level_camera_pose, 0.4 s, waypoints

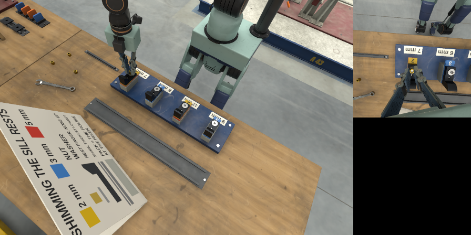R -140 587 518, 0 100 -1, 97 0 -24, 12. Base. Camera 689, 7 88 47, 100 -8 0
R465647380500600499597500476012 B500500500

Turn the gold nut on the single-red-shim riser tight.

R465647380500600499573500431028
